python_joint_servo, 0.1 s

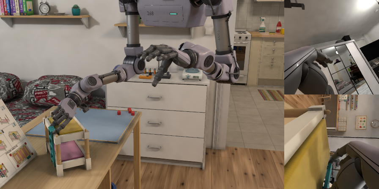R joints -5 -4 93 30 -28 -97, 533 -220 185, 72 -33 -61, 49 86 12, 33, tips 14 14 124, 23 78 125, 5 45 62, -12 43 55, -28 40 51. L joints -17 7 136 22 -26 -4, 476 232 478, 80 -27 -54, -56 -1 -83, 96, tips 15 12 123, 26 -105 124, 5 -106 125, -16 -106 122, -40 -102 103. Torso joints 659. Base. Camera 1226 815 679, -74 -61 -28, -63 78 0
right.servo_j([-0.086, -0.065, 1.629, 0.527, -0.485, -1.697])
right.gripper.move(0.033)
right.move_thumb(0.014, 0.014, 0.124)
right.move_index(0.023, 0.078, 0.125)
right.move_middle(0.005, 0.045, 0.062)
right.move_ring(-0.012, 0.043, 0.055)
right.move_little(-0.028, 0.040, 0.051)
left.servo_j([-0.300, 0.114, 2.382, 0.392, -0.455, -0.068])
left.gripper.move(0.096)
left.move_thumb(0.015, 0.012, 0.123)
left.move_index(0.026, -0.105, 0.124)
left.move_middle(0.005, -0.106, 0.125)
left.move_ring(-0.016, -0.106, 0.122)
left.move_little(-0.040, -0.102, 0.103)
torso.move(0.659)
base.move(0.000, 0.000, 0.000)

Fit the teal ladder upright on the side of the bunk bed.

right.servo_j([-0.086, -0.065, 1.629, 0.529, -0.485, -1.697])
right.move_thumb(0.014, 0.013, 0.124)
right.move_index(0.023, 0.079, 0.125)
right.move_little(-0.028, 0.040, 0.050)
left.servo_j([-0.300, 0.115, 2.382, 0.391, -0.455, -0.065])
